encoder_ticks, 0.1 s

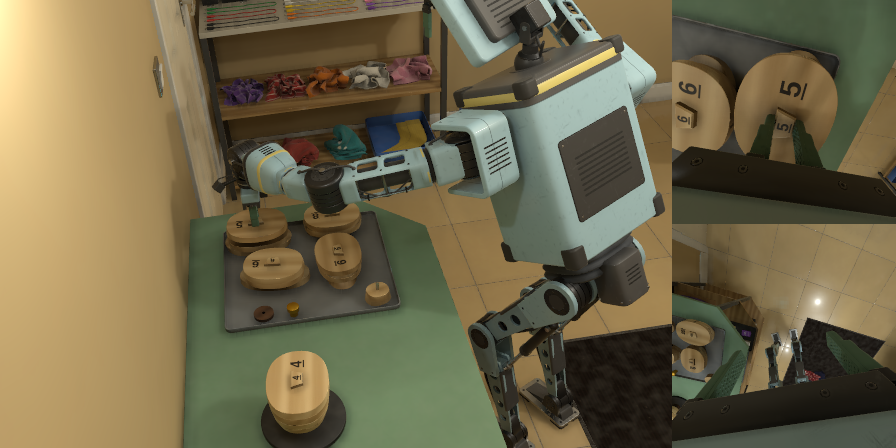R joints 140 19 -77 75 -73 115 -118, 514 -102 462, 0 0 -100, 0 -100 0, 110. L joints 95 59 -70 57 79 -85 55, 556 572 103, 1 1 -100, 85 -52 0, 25. Torso joints 408. Base. Camera -1004 1352 1395, 66 -44 -61, -60 -79 -8
3638,2263,1170,2896,1223,3351,705,110,3134,2715,1253,2692,2952,1077,2673,25,408,0,0,2048

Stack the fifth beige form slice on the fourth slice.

3638,2263,1170,2897,1223,3351,705,110,3112,2819,1274,2810,2982,1058,2641,0,408,0,0,2048
